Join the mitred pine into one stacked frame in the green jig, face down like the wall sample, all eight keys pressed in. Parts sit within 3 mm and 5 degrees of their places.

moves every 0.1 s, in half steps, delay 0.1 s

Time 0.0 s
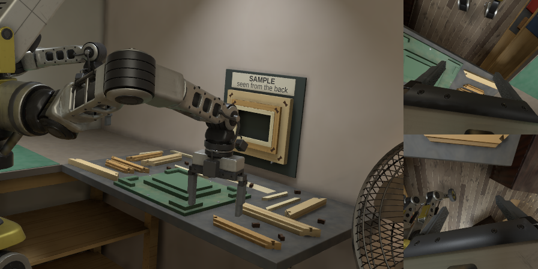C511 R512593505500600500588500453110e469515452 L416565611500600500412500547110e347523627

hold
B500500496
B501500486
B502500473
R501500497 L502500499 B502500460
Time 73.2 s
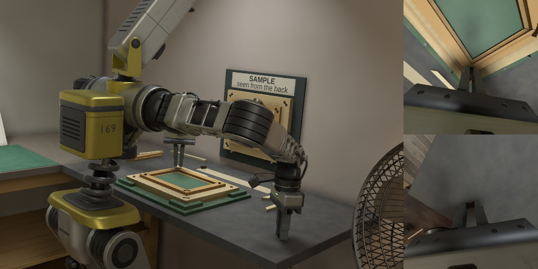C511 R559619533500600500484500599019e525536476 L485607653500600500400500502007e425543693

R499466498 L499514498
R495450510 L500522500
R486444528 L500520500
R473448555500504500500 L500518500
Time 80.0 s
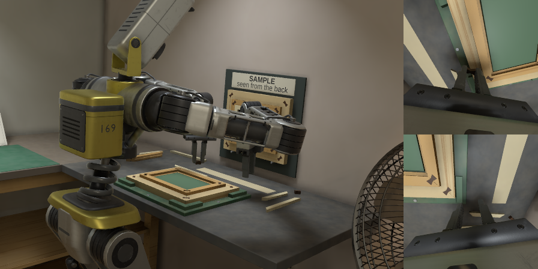C511 R548603623504600504554494584034e560555550 L502601646500600500403500476018e441540687

R619498538511572496500 L488502380500514500500
R619502538512572498500 L489502380500514500500
R613506538513570500500e494494533 L489500380498516501500
R603508535513562500500 L488496380498516501500
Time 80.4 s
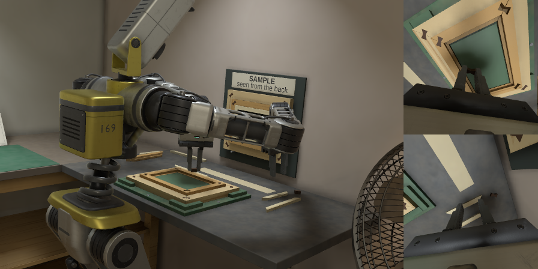C511 R574603631509599508590489542034e559555554 L499602619500600501401501488018e455540679

R582506529510550499500 L487496387498514501500
R555506521508534498500 L489496397500512500500
R531504513506518498500 L491498417500510500500
R513504507 L495498443500508500500
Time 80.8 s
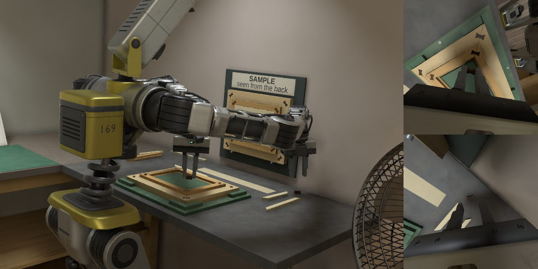C511 R590604635512599511599487509034e557554562 L495601596500600501400500498018e469540664

R501504502 L499500469
R498504501500500500500 L498504488
L499504498
hold
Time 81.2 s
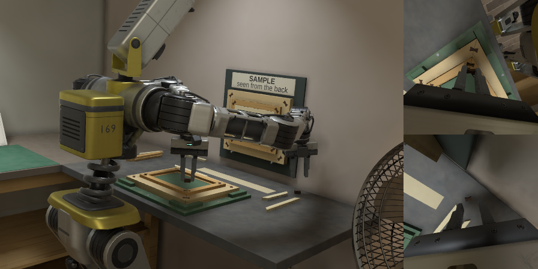C511 R591605636512599512599487508034e557554563 L495601590500600501400500500018e473540658

L501502502
hold
hold
hold
R499532498500498500495 L500516500498500501500
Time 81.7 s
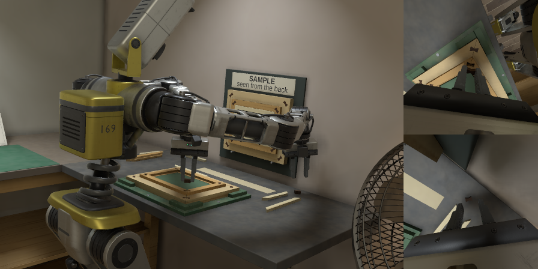C511 R591605636512599512599487508034e557554563 L495601590500600501400500500018e473540658

R497562497 L499532498497498499500
R497562497 L502532499
R500542500 L502520499
R500526500 L499514498
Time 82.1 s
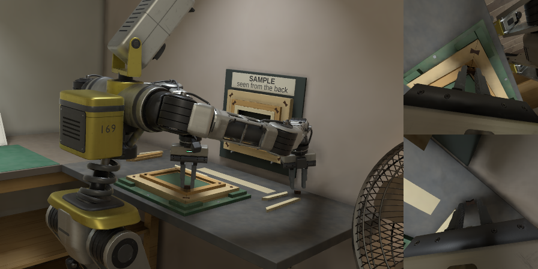C511 R590616635512599512599487509029e556559562 L495607590500600499400500499018e473543658

R498516501 L500512500
R496506499499498504500 L500508500
R491502499499498511500
R489500499498500513500
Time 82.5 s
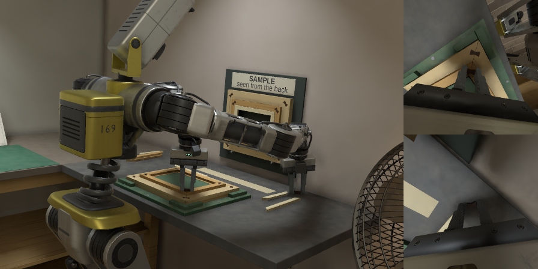C511 R590619635510599512599489510029e556561563 L495609590500600499400500499018e473544658

R487500500498500513500
hold
hold
hold
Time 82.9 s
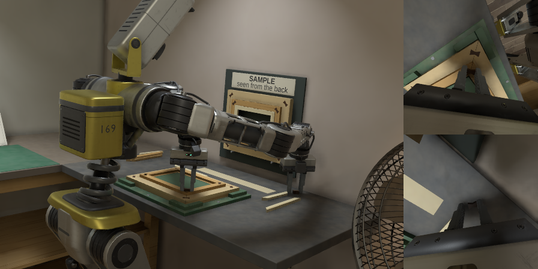C511 R588619635502599511599496510029e555561564 L495609589500600499400500499018e473544658

R500500500500500500471
hold
hold
hold
hold
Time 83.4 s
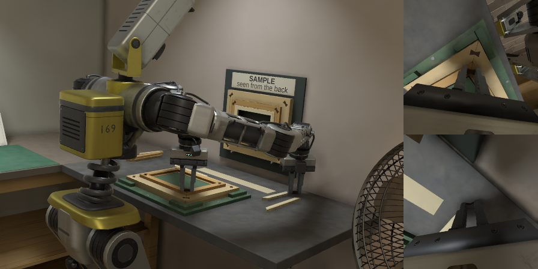C511 R588619635502599511599497510019e555561564 L495609590500600499400500499018e473544658

hold
L500500500500500500510
L500500500500500500507
hold
hold
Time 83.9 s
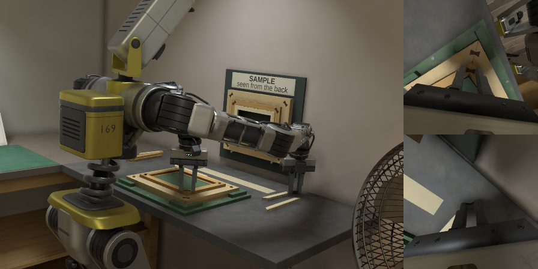C511 R588619635502599511599497510019e555561564 L495609590500600499400500499025e473544658

L501496502
L499488503
L499486503501500502483
hold
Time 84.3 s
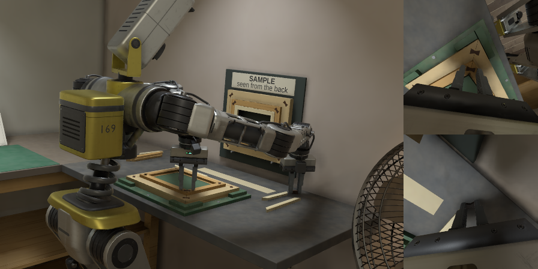C511 R588619635502599511599497510019e555561564 L495607590500600499400500499011e473544659

L500498500
hold
L500506500
L500516500
L500520500
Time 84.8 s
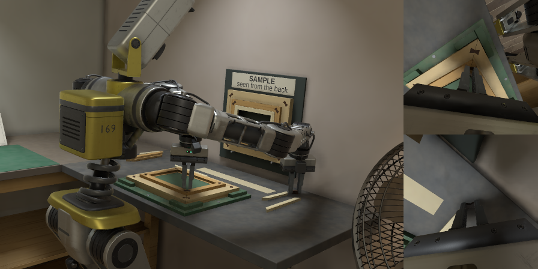C511 R588619635502599511599496510019e555561564 L495607590500600500400500499007e473543658

L502520499
L502520499
L502520499
L500510500500500500500
